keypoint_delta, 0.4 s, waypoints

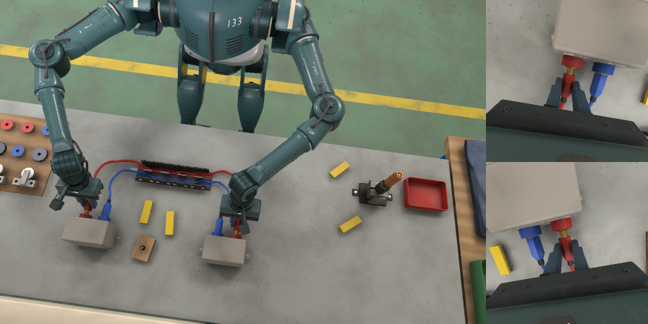R -419 1049 278, -4 97 -24, -99 -1 13, 20. L 34 1049 222, -3 97 -26, -99 0 14, 20. Base. Camera 1919, 4 93 37, 100 -5 0

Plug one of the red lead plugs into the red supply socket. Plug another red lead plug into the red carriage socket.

R500499496480500501518500496 L500499495519500497479500502 B500500500
